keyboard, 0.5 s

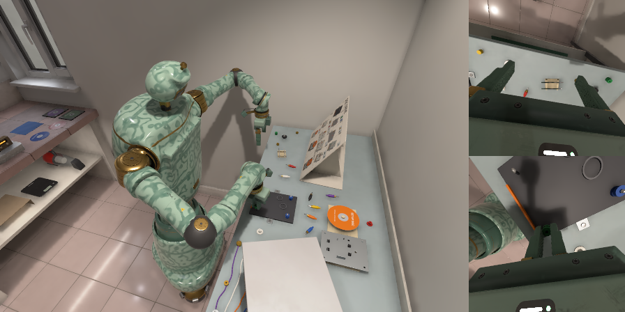R 48 813 671, 7 99 12, 84 0 -54, 14. L 99 723 1040, 1 100 0, 30 0 95, 110. Base. Camera 857, -3 63 78, 100 5 0

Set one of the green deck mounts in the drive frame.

R> f9 w1 x4
